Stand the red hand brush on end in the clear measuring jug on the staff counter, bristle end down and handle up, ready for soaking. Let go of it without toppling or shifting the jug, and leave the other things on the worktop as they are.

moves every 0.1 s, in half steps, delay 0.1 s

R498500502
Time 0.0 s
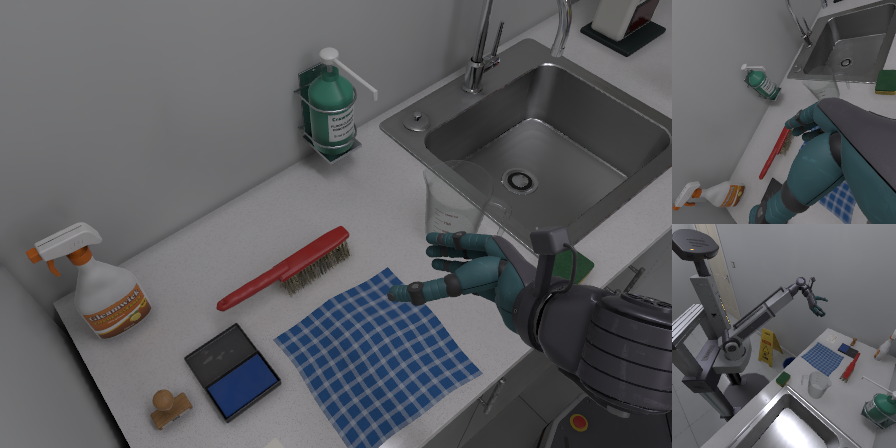C553 R520625330411537526542542581093t515490622i521603619m504605623r487605619l472601598e573611298

hold
Ri501500500r500493502l500498501
Ri502500500m501500500r500464501l501481507
Rm502500500r501442485l504457503
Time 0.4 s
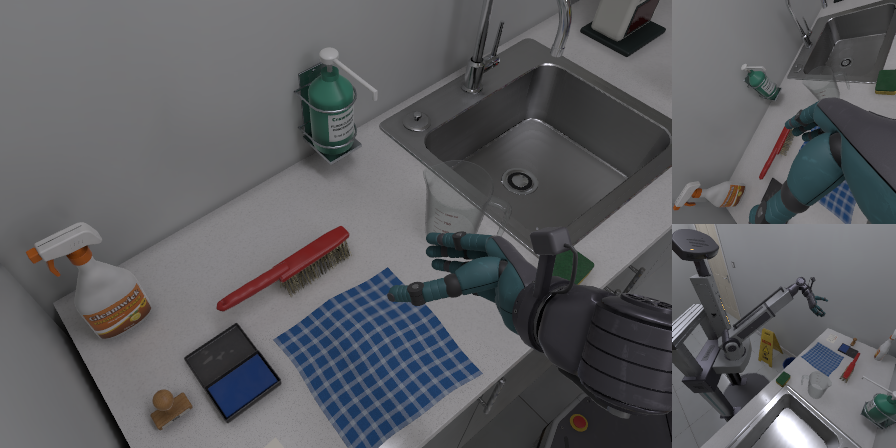C553 R520625330411537526542542581093t515490622i522603619m504605623r487602621l472600599e573611298

Ri502500500m502500500r503438464l509439482
Rr504459461l509450468
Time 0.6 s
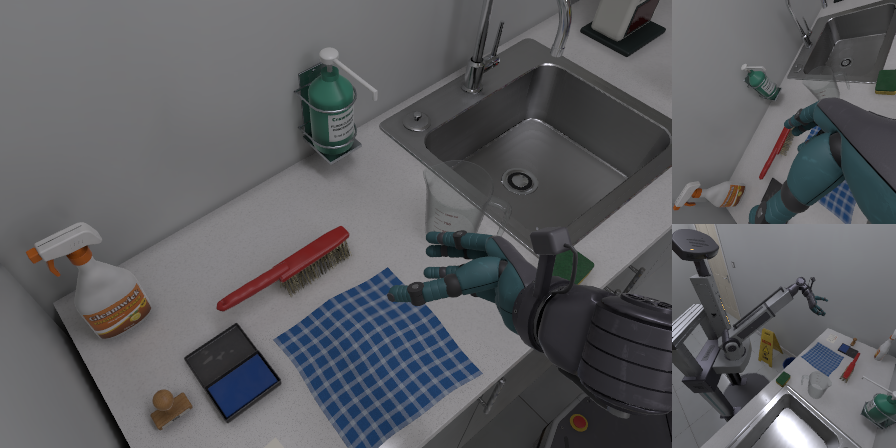C553 R520625330411537526542542581093t515490622i523603619m505605623r487560616l474572605e573611298

Rr503482471l507472470
Rl503492483
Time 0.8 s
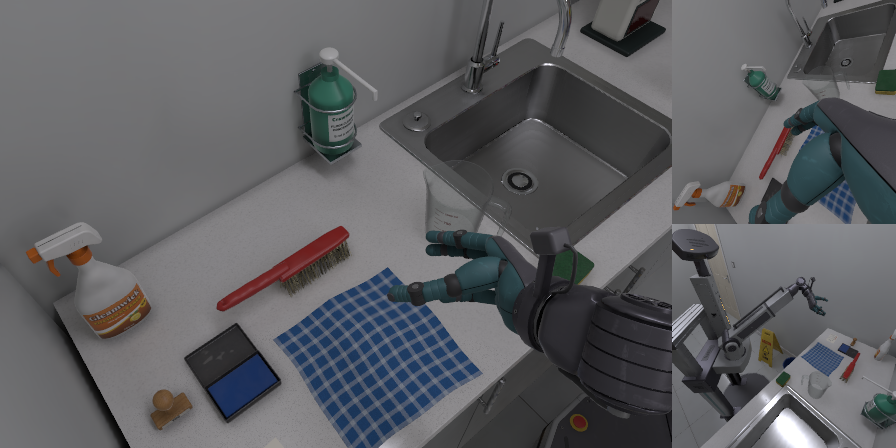C553 R520625330411537526542542581093t515490622i524603619m506605623r491534588l480537582e573611298

hold
R488508512504496497500t500504500i500497501m500496500r500500497l501500497
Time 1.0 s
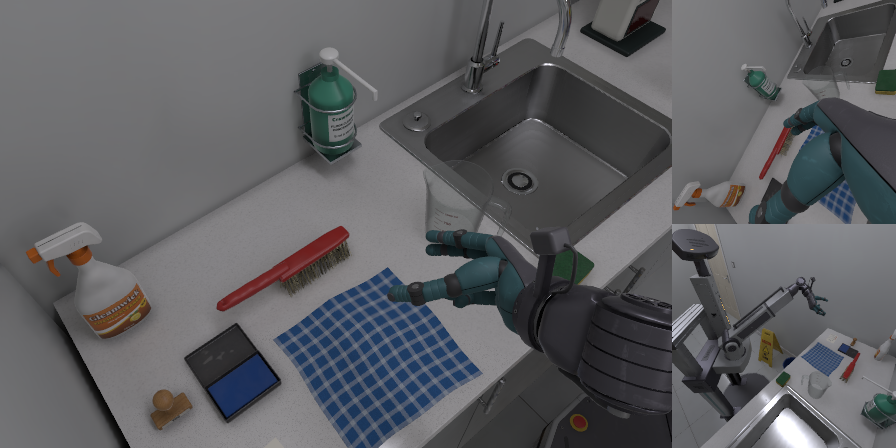C553 R520625330411537526542542581093t515490622i524603619m506605623r491532580l481533573e573611298

R472520525509492494500t500507500i500494502m500493500r500500498l501500498
R452534539514488489500t500510500i500491503m500490500
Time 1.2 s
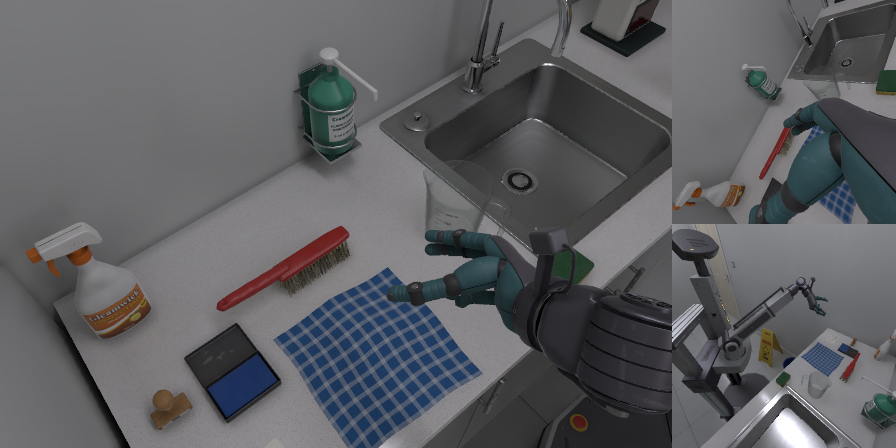C553 R518626331411538525541540582093t515492622i524602620m506603623r491532579l481533572e571613300

R437548549522482486500t500511500i500492502m500489500
R432558556526480483500t500511500i500491502m500489500
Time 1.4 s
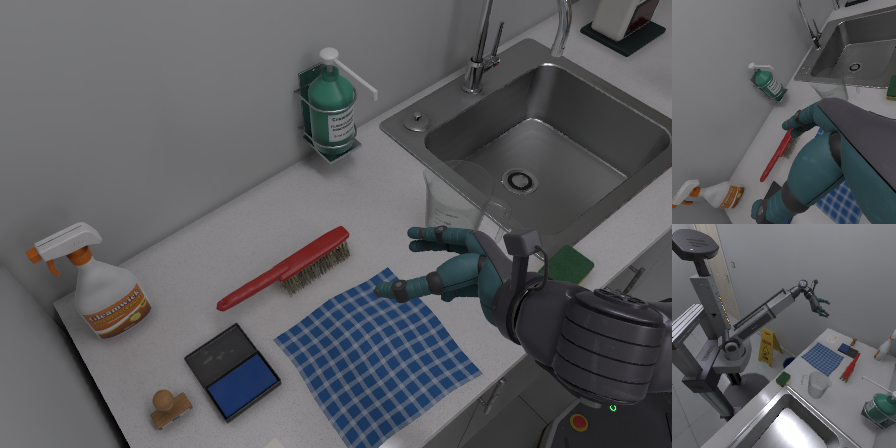C553 R512630336412540524538533586083t515498622i524596621m506597623r491532579l481533571e566618304

R434562554525480480500t500511500i500491501m500489500
R436562552525480478500t500504500i500491501m500495500
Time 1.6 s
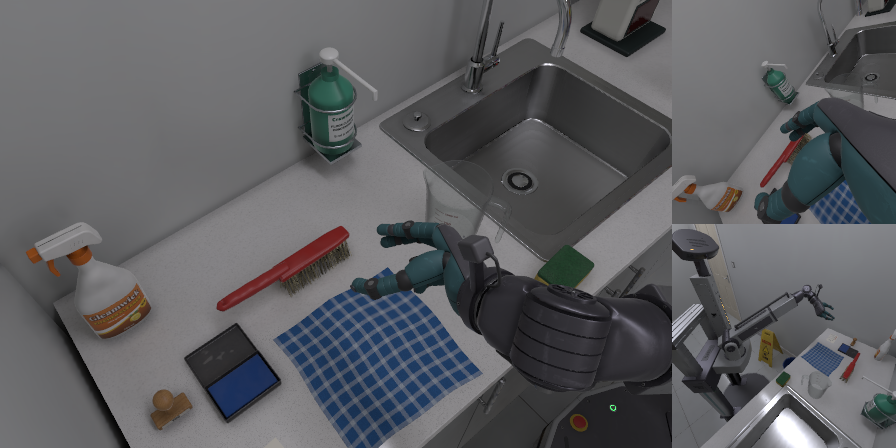C553 R505637341413544521533522592071t515505622i524591622m506590623r491532579l481533571e561624309

R439562547523482478500m500496500
R443564546523482478500t500499500
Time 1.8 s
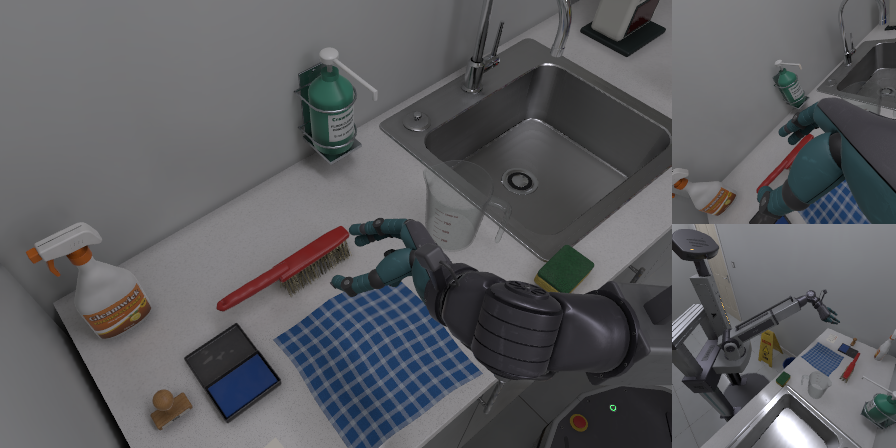C553 R499643346415549519528511595062t515508622i524586623m506586623r491532579l481533571e556630313

R446564542525480478500t500501500
R450560539523480478500t500503500
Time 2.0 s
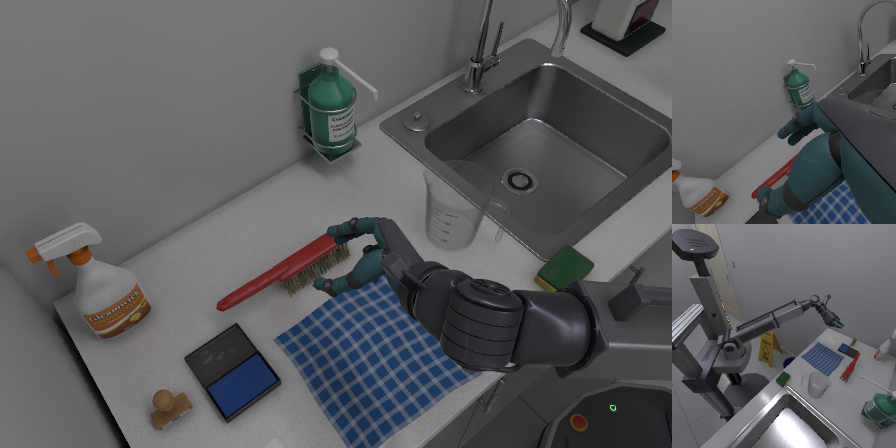C553 R493650350418554518522501598062t515508622i524584623m506585623r491532579l481533571e551636317

R451560537522482476500t500504500i500498500m500497500r500500499
R453558536522482474500t500512499i499493500m500493499r500499496l501499497
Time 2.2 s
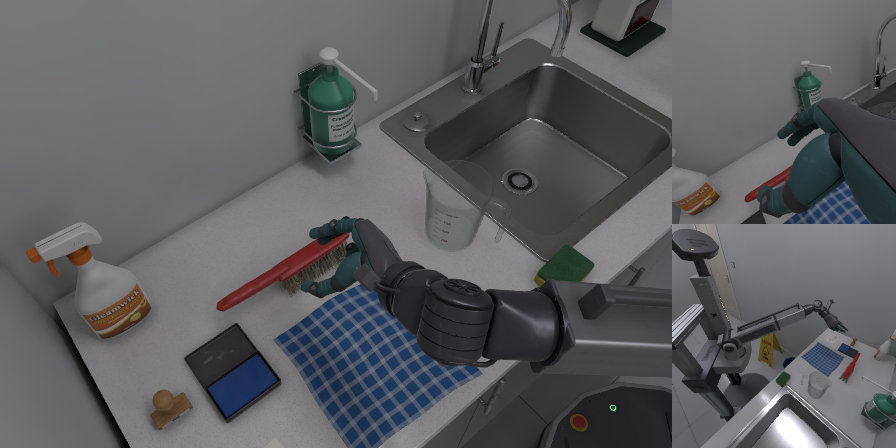C553 R486658355423561517513489599059t515510622i524584623m506584623r491532578l481533571e547641321

R457556534522482474500t500502500i499500500m500499500r500500499l501500500
R461554531520482476500t500499500i500502500m500502500
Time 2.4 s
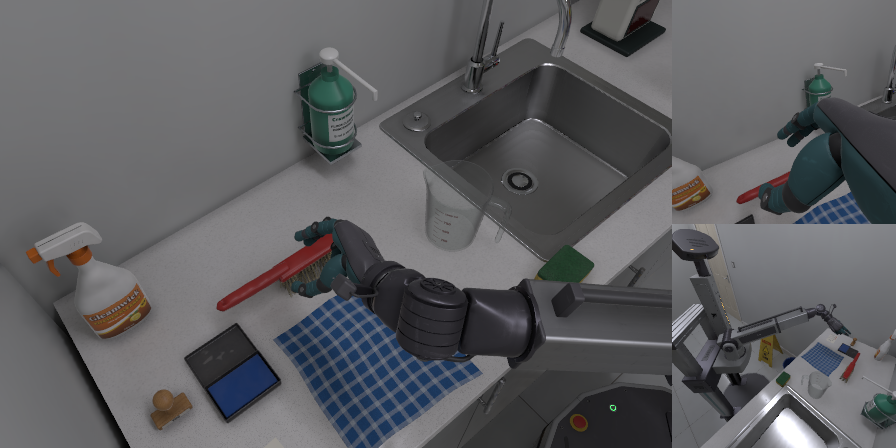C553 R483663358426565517507482598050t515515622i524580623m506581623r491531577l482532569e543646324

R462552529520482474500
R466548526520482474500t500497500r500500501
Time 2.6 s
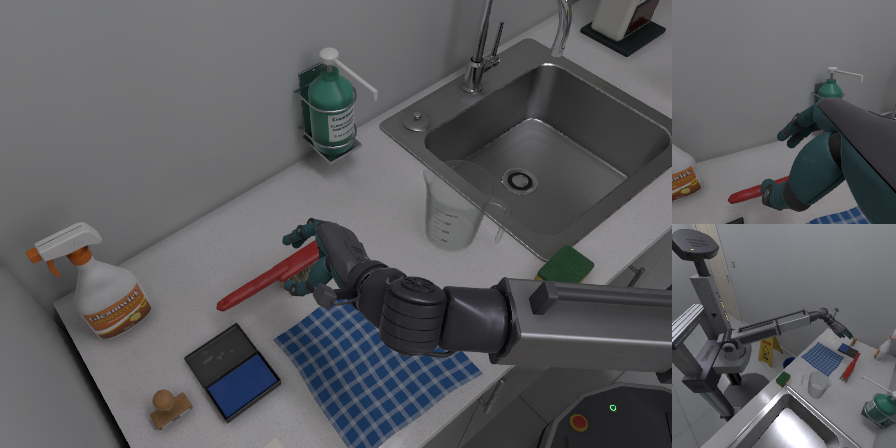C553 R478670361433572518496472596056t515512622i524583623m506583623r491532578l482532570e539650327

R468548526520482474500
R470546523518482475500
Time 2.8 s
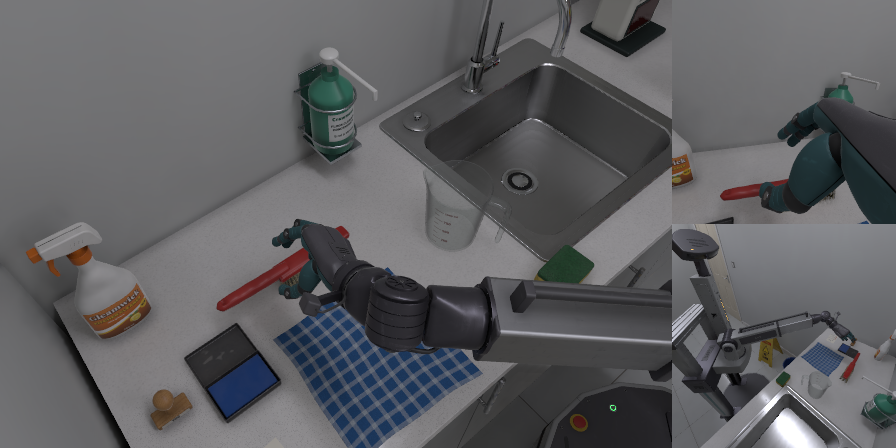C553 R475674363437576519489467594057t515512622i524584623m506584623r491532578l482532570e536654330

R471544521518482475500
R473540521518482473500
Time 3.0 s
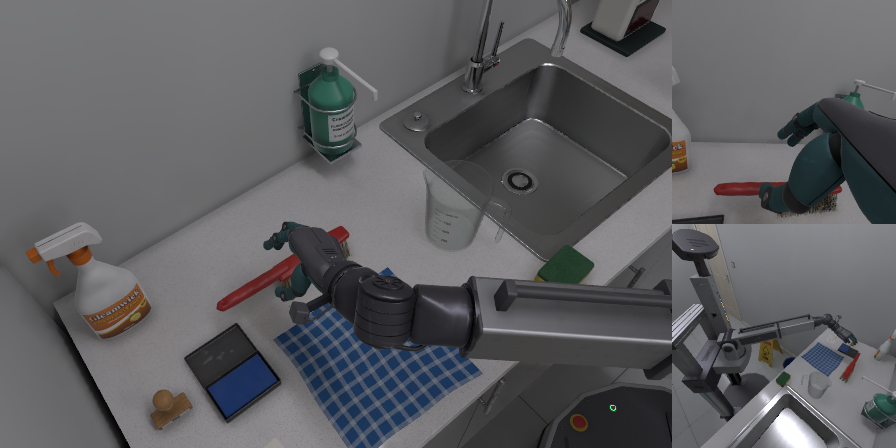C553 R472679366443580521480462590057t515511622i524584623m506584623r491531578l482532570e532657332

R477538518518482473500
R478536516518482473500
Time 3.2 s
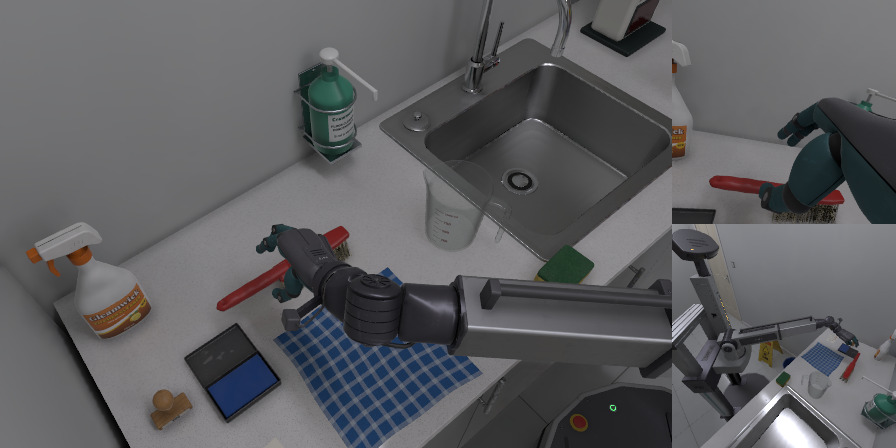C553 R469685368452585524467458585057t515511622i524584623m506584623r491531578l482532570e529660334

R480534514518482475500
R484530511514484477500
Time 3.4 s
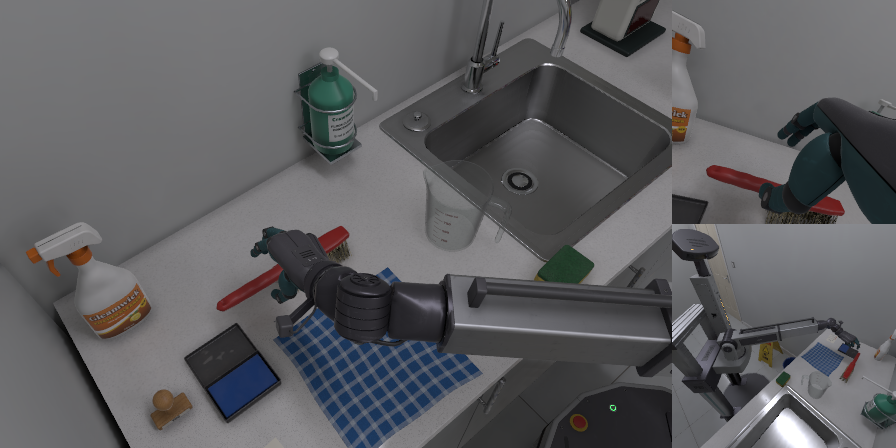C553 R467688369457587526460457581057t515511622i524584623m506584623r491531578l482532570e527662335

R488524510513486480500
R490520510509488484500
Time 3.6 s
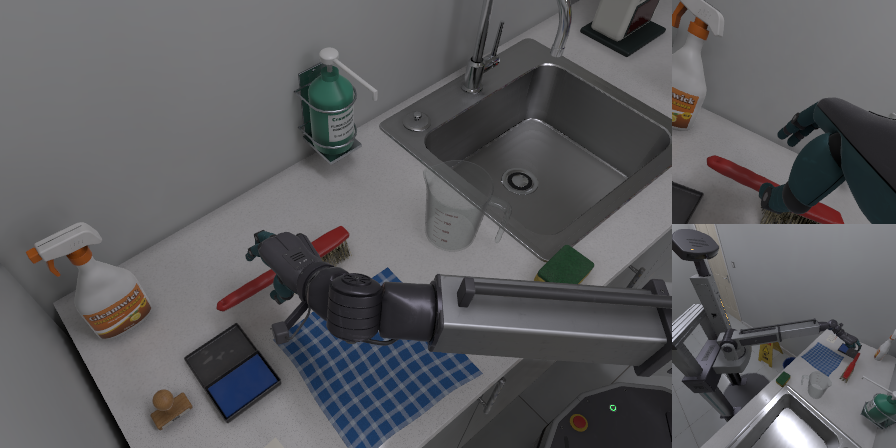C553 R466691370463589528452456576057t515511622i524584623m506584623r491531578l482532570e525663337

R491518508506492489500
R493514505
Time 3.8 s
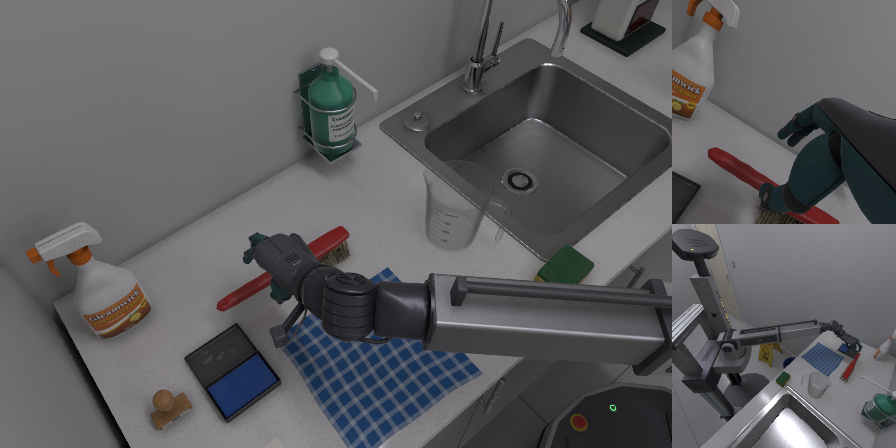C553 R465693371467590530446456572057t515511622i524584623m506584623r491531578l482532570e524664338

hold
hold
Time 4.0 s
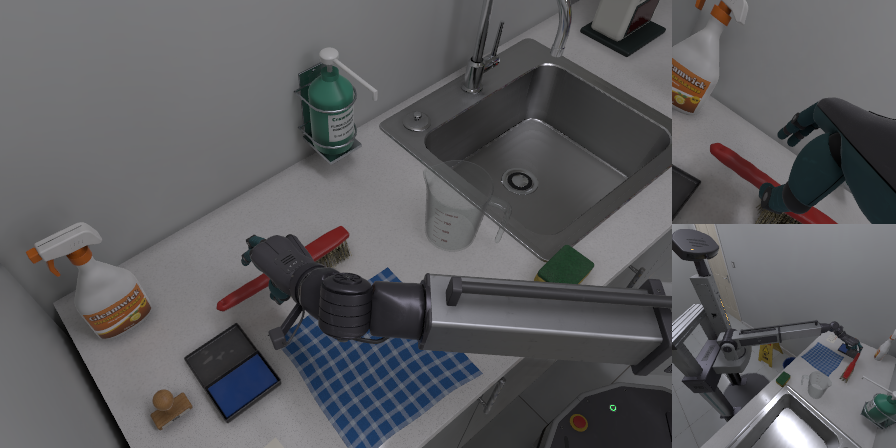C553 R464694372468590530445456571057t515511622i524584623m506584623r491531578l482532570e523665338

R500502502i500501500
R493516507t500504500i500498500m500496500
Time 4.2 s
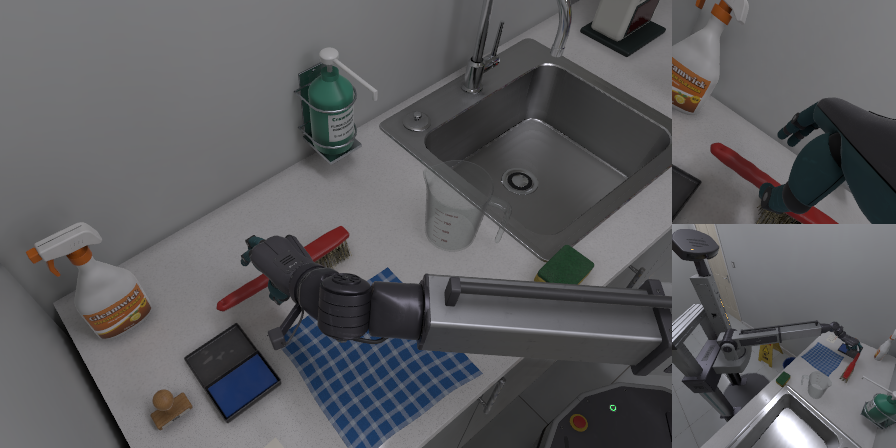C553 R464694372468590530445456571057t515511622i524584623m506584623r491531578l482532570e523665338

R484534515t500505500i500497500m500495500
R477552520
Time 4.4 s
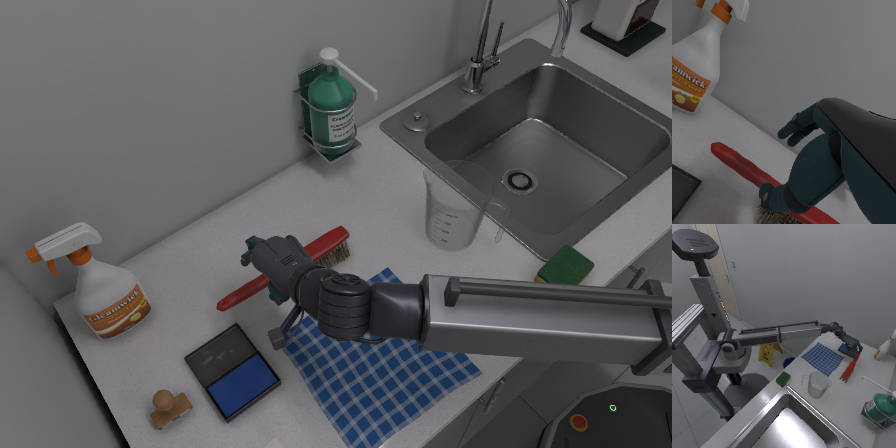C553 R464697372468590530445456571055t515513622i524583623m506582623r491531578l482532570e522668339

R475562520i500497500m500495500
R477556520i500497500m500495500
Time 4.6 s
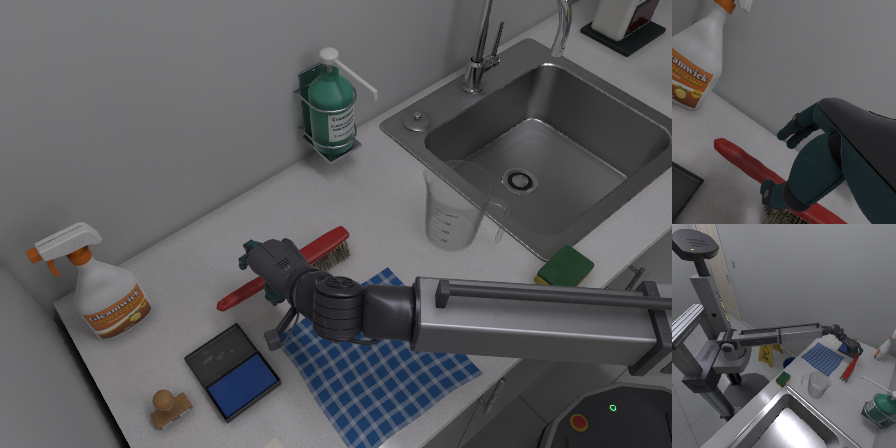C553 R461703375468590530445456572050t515516622i524581623m506579623r491531578l482532570e519674341

R483546517t500501500i500497500m500495500
R488532514t500502500i500497500m500495500
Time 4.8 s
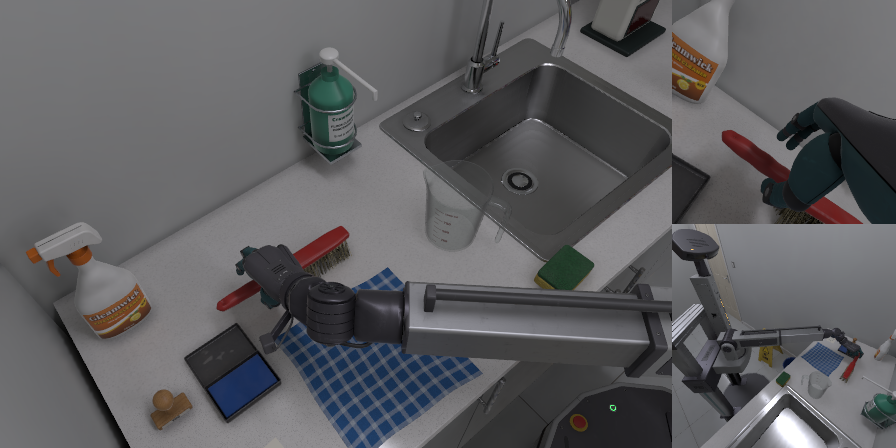C553 R458708376468590530446456572046t515516622i524579623m506576623r491531578l482532570e517678342

R493522509i500496500m500495500
R497510505t500503500i500495500m500495500
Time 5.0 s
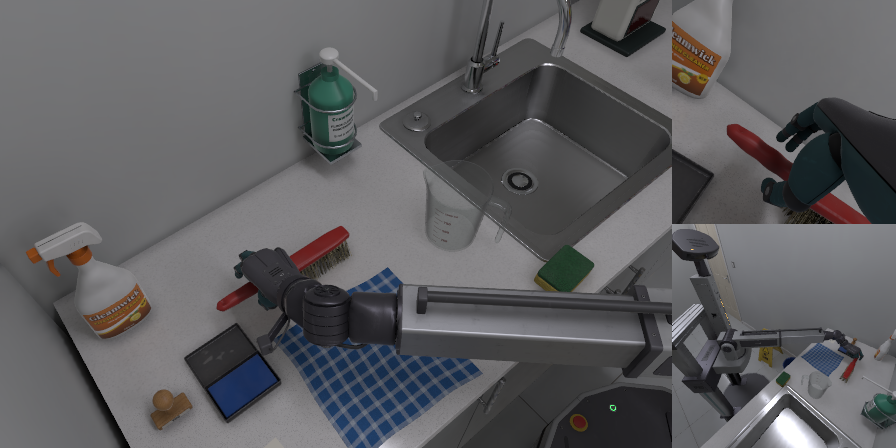C553 R457712378468590530445456572043t515517622i524578623m506573623r491531578l482532570e516680343

Rt500503500i500494500m500495500
Rt500504500i500493500m500495500
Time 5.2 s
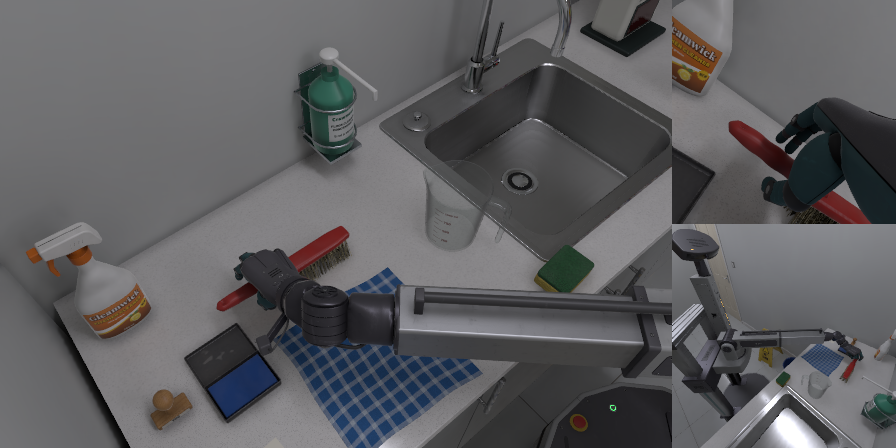C553 R457712378468590530446456572039t515519622i524575623m506570623r491531578l482532570e516681343

Rt499505500i500493500m500495500
Rt499505500i500493500m500495500
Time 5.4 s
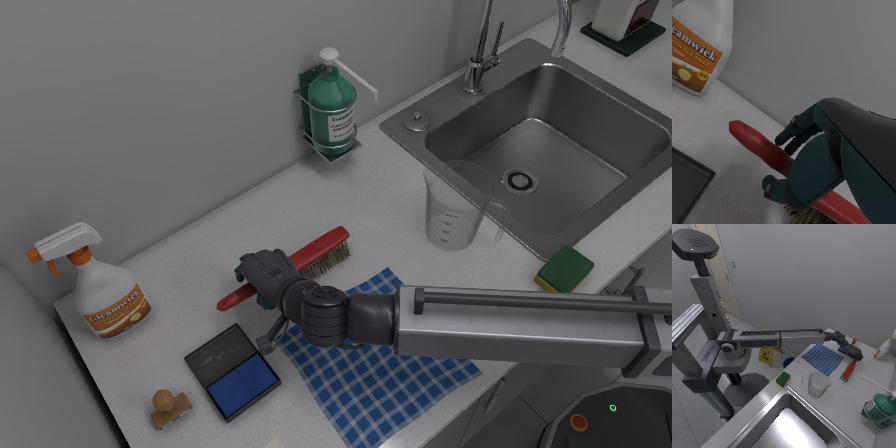C553 R457712378468590530446456572033t516521622i524570623m506567623r491531578l482532570e516681343

Rt500505500i500493500m500495500
Rt500505500i500493499m500495500
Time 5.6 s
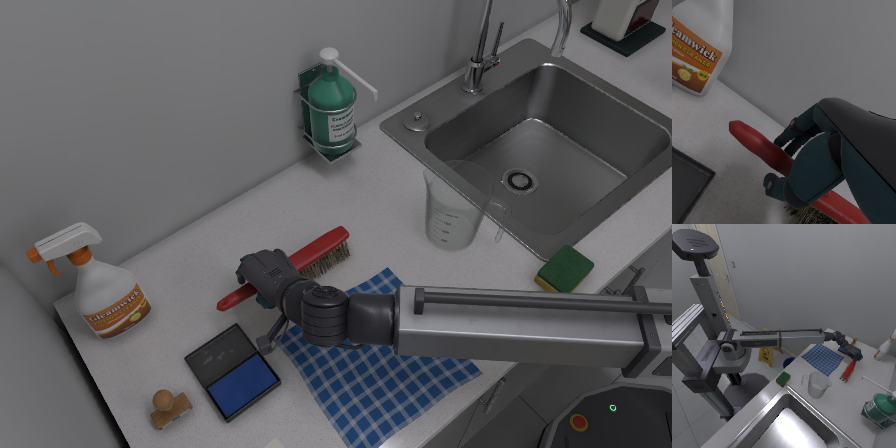C553 R457712378468590530446456572026t515524622i524566623m506564623r491531578l482532570e516681343

Rt500502500i500496500m500495500
Rt500503499m500499499
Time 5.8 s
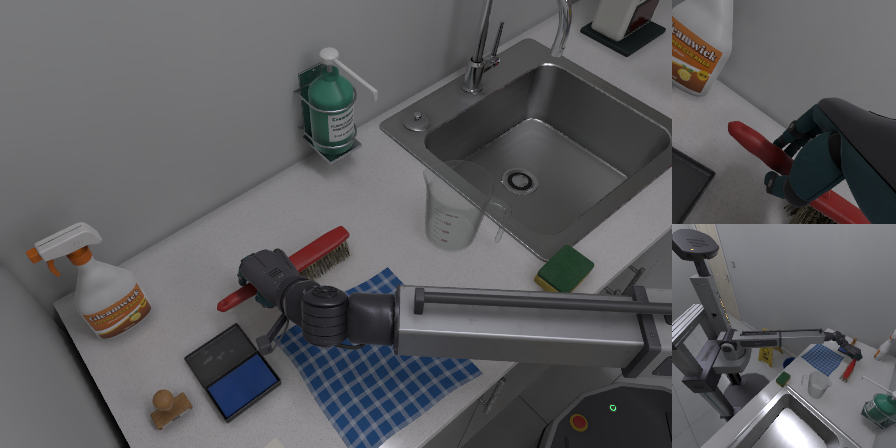C553 R457712378468590530446456572023t515524623i524563623m506562623r491531578l482532570e516681343

Rt502519494i499492498m500493496r500499497l501500499
Rt504535485i497483495m499485492r500499496l501499496
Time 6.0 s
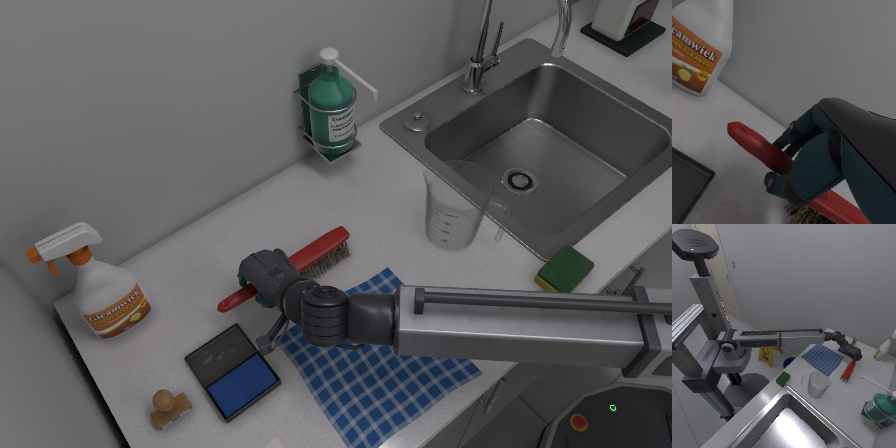C553 R457712378468590530446456572023t515524622i524563623m506561623r491531578l482532570e516681343

Rt506543477i496478492m499479489r500499496l502499496
Rr500499496l502499496
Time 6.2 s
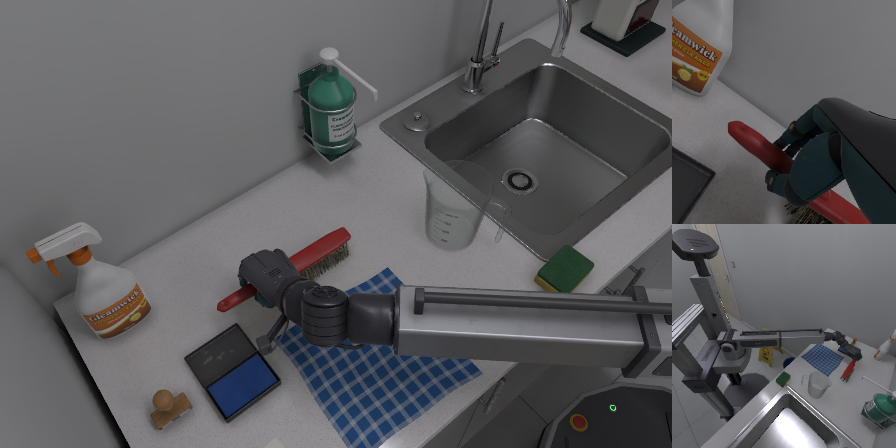C553 R457712378468590530446456572017t515528622i523560622m505559622r492531576l482532568e516681343

Rt505541478i497479492m500480490r500499496l502500496
Rr500499496l501499496
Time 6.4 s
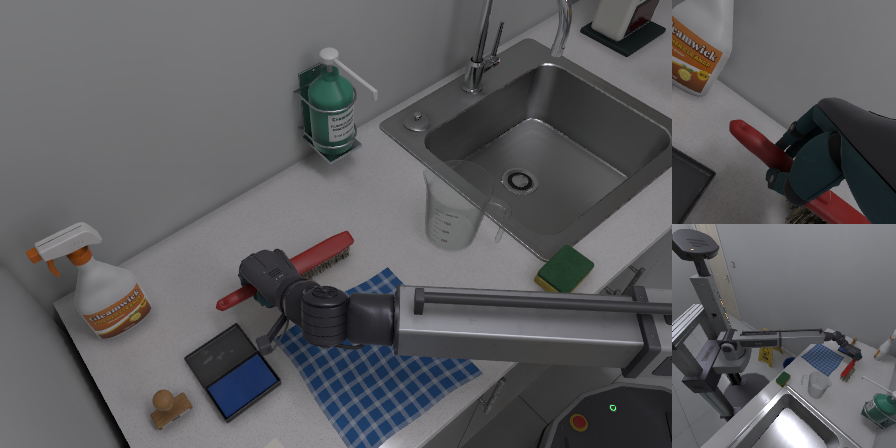C553 R457712378468590530446456572016t516529622i521560622m505559622r492530574l483531565e516681343

Rr500499496l501499496
Rt505541477i501478492m500481490r500499496l500499496
